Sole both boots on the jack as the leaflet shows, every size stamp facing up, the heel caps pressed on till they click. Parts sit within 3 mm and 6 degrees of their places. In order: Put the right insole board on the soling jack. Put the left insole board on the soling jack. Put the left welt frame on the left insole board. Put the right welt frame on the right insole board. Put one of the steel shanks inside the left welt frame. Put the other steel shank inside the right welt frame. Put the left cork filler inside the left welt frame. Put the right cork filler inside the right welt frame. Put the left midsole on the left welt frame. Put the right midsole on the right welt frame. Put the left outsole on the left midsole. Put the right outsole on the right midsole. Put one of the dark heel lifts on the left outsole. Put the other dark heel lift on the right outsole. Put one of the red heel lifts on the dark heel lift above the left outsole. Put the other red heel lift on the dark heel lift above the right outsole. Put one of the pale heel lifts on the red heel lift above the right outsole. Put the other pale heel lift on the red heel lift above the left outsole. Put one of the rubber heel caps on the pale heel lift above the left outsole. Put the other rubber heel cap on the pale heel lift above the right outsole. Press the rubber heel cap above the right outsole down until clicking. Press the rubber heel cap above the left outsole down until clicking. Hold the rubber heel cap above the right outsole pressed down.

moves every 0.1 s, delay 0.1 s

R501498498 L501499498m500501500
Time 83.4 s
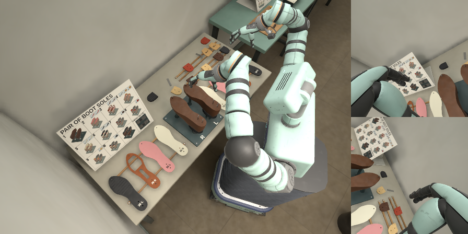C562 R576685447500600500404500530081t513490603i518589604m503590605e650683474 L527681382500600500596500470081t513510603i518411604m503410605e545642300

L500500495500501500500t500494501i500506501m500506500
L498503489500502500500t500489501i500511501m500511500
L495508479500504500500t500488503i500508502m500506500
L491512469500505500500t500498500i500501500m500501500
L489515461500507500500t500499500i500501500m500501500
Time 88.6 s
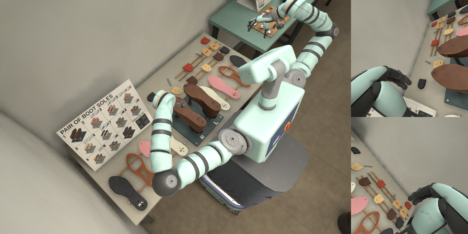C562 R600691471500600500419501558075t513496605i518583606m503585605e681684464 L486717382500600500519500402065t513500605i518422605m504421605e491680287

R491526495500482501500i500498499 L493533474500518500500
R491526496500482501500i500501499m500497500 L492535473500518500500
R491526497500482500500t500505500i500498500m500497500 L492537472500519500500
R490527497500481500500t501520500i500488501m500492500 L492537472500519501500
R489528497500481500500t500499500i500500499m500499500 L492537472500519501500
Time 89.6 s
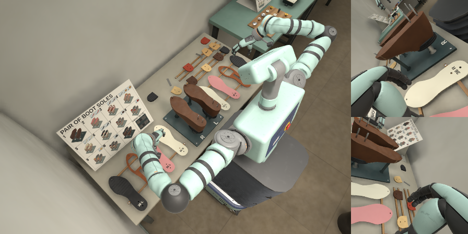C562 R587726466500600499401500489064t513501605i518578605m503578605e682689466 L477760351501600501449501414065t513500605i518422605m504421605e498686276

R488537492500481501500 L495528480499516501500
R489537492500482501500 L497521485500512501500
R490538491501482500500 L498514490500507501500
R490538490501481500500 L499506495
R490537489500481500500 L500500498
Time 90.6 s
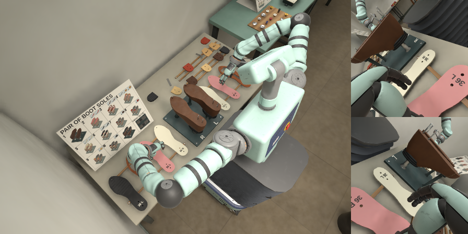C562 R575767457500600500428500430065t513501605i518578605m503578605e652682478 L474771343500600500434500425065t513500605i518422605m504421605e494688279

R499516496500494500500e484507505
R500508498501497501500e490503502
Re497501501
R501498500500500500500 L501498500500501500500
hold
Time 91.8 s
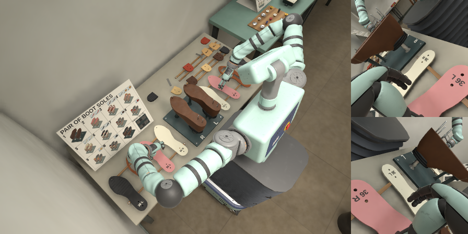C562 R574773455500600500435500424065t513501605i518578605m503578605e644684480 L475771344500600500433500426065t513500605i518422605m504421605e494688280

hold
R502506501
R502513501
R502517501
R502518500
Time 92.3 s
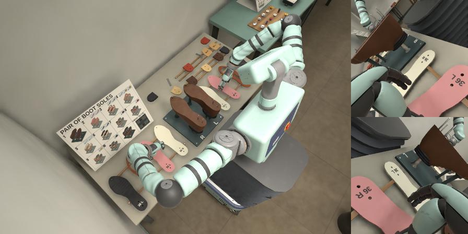C562 R575779456500600500435500424065t513501605i518578605m503578605e642686481 L475771344500600500433500426065t513500605i518422605m504421605e494688280

R501515500
R501509500
R501504500
hold
hold
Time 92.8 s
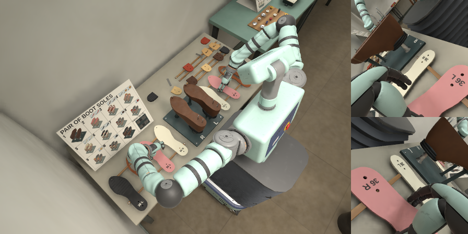C562 R575784456500600500435500424065t513501605i518578605m503578605e638687482 L475771344500600500433500426065t513500605i518422605m504421605e494688280

Rt500501500i500496500m500497500
Rt500503500i500495500m500495500
hold
R501498499500501500500t500503500
Ri500497500
Rt500508500i500493500m500497499
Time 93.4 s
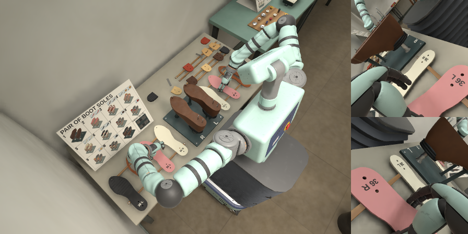C562 R575784456500600500434500425058t513504605i518573605m503574605e638687482 L475771344500600500433500426065t513500605i518422605m504421605e494688280

R501499500t500514500i500490500m500495500
Rt500515500i500491500m500495500
Rt500513499m500494499
Rt501513499i499491499m500493499
Rt501515499i499490499
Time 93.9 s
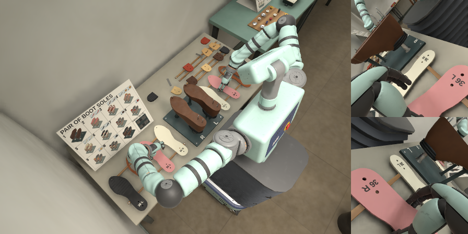C562 R575784456500600500434500425053t513505605i518570605m503573605e638687482 L475771344500600500433500426065t513500605i518422605m504421605e494688280

Rt501516499
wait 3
R501498499
R501496499
R501494500
R501492500
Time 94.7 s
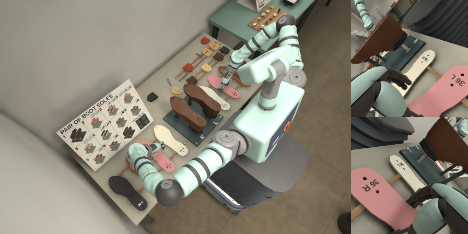C562 R575783456500600500434500425053t513505605i517569605m503573605e638686482 L475771344500600500433500426065t513500605i518422605m504421605e494688280

R501490499
R501486499
R501484500e504491497
R501489500e502494498
Re497497499
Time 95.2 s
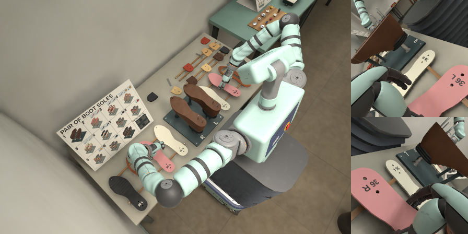C562 R575777456500600500434500425053t513505605i517569605m503573605e641682480 L475770344500600500433500426065t513500605i518422605m504421605e494687280

hold
hold
hold
R503497502
R506493507
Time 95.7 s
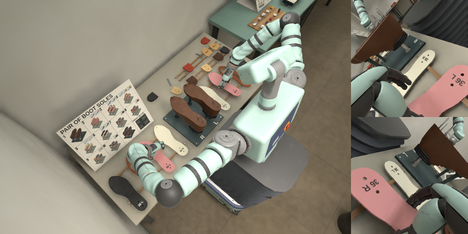C562 R575777456500600500434500425053t513505605i517569605m503573605e640682480 L475771344500600500433500426065t513500605i518422605m504421605e494688280

R510487513500502500500
R514483518500503500500
R516480519500503500500e524494493
R517480518500503500500e524493492
R517480516500504500500e524497492
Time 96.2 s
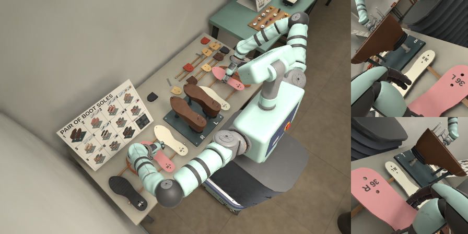C562 R581769465500600500431499428053t513505605i517569605m503573605e654680477 L475771344500600500433500426065t513500605i518422605m504421605e494688280

R517481513501504500500e525498491
R517484509501503500500e522503492
R514486505500502499500e522505493
R511489501e517507495
R508492497e512507497
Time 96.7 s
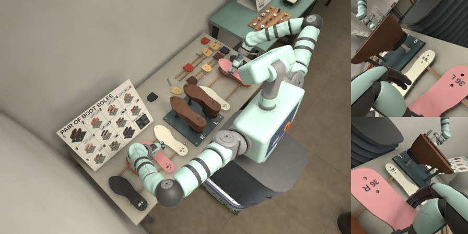C562 R589761470499600500427500432053t513505605i517569605m503573605e666681473 L475771344500600500433500426065t513500605i518422605m504421605e494688280

R505493495500499500500e514518500
R503496494500498500500e513526503
R498498489500496500500e509532506
R493497483500493500500
R490498481500490500500
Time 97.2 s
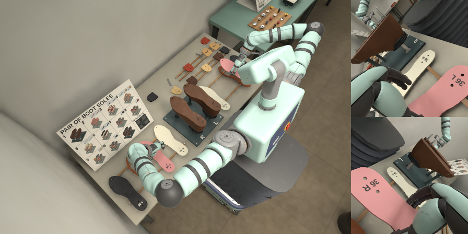C562 R590759466500600500430500428053t513505605i517569605m503573605e673696475 L475770344500600500433500426065t513500605i518422605m504421605e494688280

R487498480500489500500e487533515
R486498480500489500500e481527514
R486498481500488500500e478524514
R487497483500488500500e477520513
R489497485500490501500e478515510
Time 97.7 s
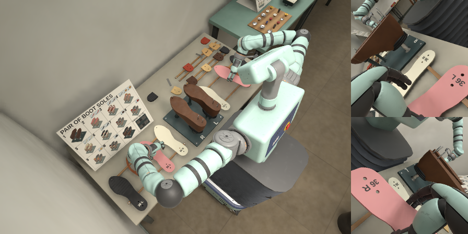C562 R583759457500600500445500416053t513505605i517569605m503573605e665709481 L475771344500600500433500426065t513500605i518422605m504421605e494688280

R491497488500492501500e482510508
R494497491500494500500e485508506
R497498495500496500500t500516499i500490499e491506503
Re496502501
hold
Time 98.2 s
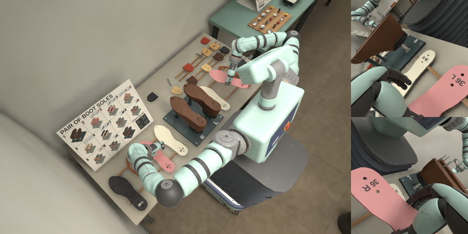C562 R578758451500600500458500409053t513505605i518569605m503573605e657714485 L475770344500600500433500426065t513500605i518422605m504421605e494687280

hold
hold
R497495495
R491490490500501500500
R484484483
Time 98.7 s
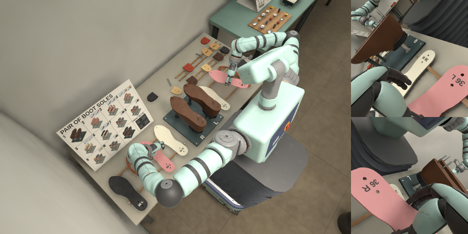C562 R577757450500600500458500409053t513505605i518569605m503573605e654714486 L475771344500600500433500426065t513500605i518422605m504421605e494688280

R477478476500501501500
R472474472
R470472470
R469472469499500500500
R469472468
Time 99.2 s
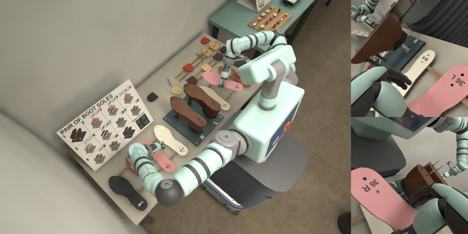C562 R564746437500600501457501410053t513505605i518569605m503573605e636715490 L475771344500600500433500426065t513500605i518422605m504421605e494688280

R468474468
R467477468
R466480467500501501500
R465483466500503501500
R464486466499506502500
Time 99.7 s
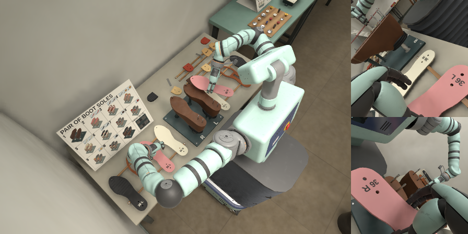C562 R543733417501600501456501410053t513505605i518569605m503573605e599707485 L475771343500600500433500426065t513500605i518422605m504421605e494688279

R464490465499508502500
R464494465499509501500
R464497466499511501500
R466500468499512501500
R470502472500511502500e471500475
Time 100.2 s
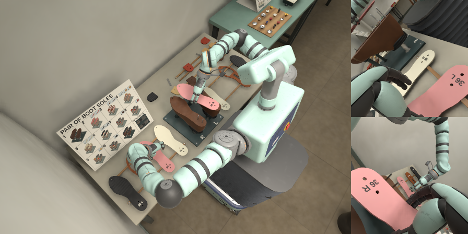C562 R523730398501600500442501419053t513505605i518569605m503573605e577701471 L475771343500600500433500426065t513500605i518422605m504421605e494687279

R479504481500508502500e480504481
R488505489499505501500e490504490
R495503495499503501500
hold
hold
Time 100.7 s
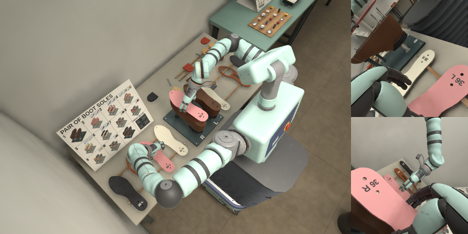C562 R514732390500600500433500426053t513505605i518569605m503573605e571701466 L475771343500600500433500426065t513500605i518422605m504421605e494687279

hold
R502502499500501502500
R503505498501501502500
hold
hold
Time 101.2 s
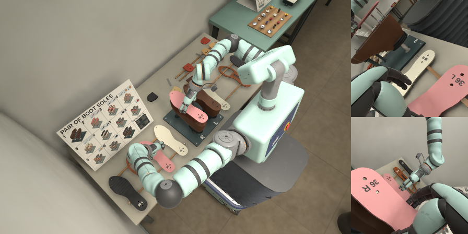C562 R514734389498600501432499426053t513505605i518569605m503573605e571702466 L475771343500600500433500426065t513500605i518422605m504421605e494687279

hold
R501499500
R502500500
R502502500
R502503500
R501503500
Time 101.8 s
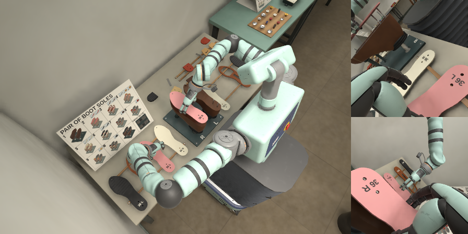C562 R514735389498600501432499426053t513505605i518569605m503573605e571703466 L475771343500600500433500426065t513500605i518422605m504421605e494687279

R501503500
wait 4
R502499500
hold
hold
R502498500
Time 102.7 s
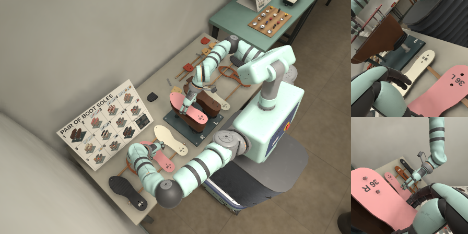C562 R514736389498600501432499426053t512505605i518569605m503573605e571704466 L475771343500600500433500426065t513500605i518422605m504421605e494687279

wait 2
R502502500501500500500t502516499
R502506500
R501507500
R501506500
R502504500
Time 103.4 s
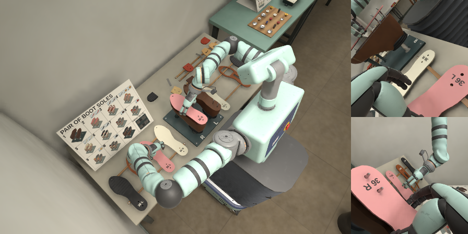C562 R514740389498600502432500426053t514505605i518569605m503573605e571706466 L475771343500600500433500426065t513500605i518422605m504421605e494687279

R502502500
R502500500500501500500
R502500500
R501500499500500500500
R501500499500499500500
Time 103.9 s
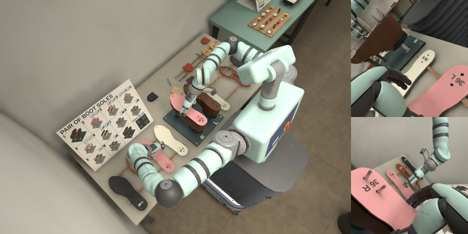C562 R514741389499600502432500427053t513505605i518569605m503573605e571707466 L475771343500600500433500426065t513500605i518422605m504421605e494687279

hold
R502500500500500500500
R502502500t500516499
R502504500
R502504500
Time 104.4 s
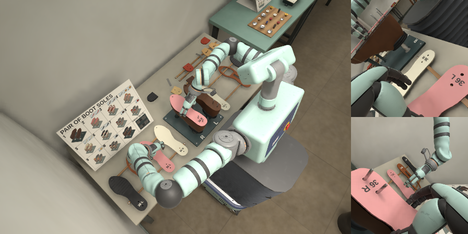C562 R514743389499600502432500426053t513505605i518569605m503573605e571708466 L475771343500600500433500426065t513500605i518422605m504421605e494687279

R502504500
R501502500
R501500500
hold
hold
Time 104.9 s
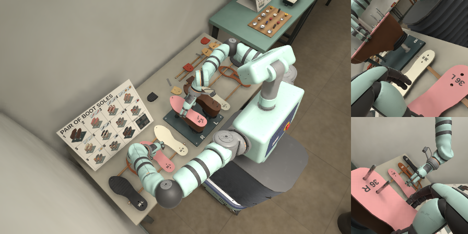C562 R514744389499600502432500426053t513505605i518569605m503573605e571709466 L475771343500600500433500426065t513500605i518422605m504421605e494687279

Rt500512500i500493500m500495500
Rt500504500i500498500m500498500
Rt500499500i500501500m500501500
Rt500499500i500501500m500501500
Rt500499500i500502500m500502500
Rt500498500i500502500m500503500
Rt500496500i500504500m500504500
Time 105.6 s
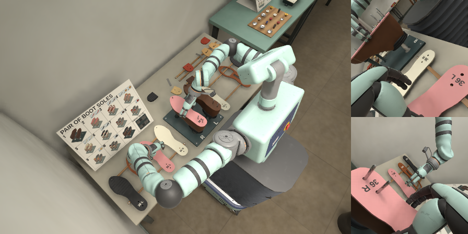C562 R514744389499600502432500426058t513503605i518572605m503575605e571709466 L475771343500600500433500426065t513500605i518422605m504421605e494687279

Rt500497500i500505500
Rt500499500i500505500
hold
R502497500i500502500
R502492500
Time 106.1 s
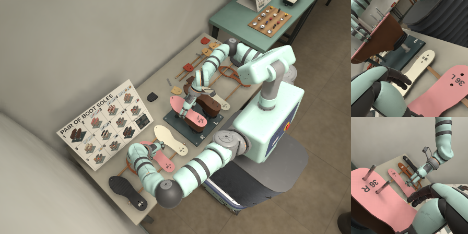C562 R514744389499600502432500426065t513500605i518577605m503578605e571709466 L475771343500600500433500426065t513500605i518422605m504421605e494687279

R502486500
R502483500
R501484500
R501489500499500499500
hold
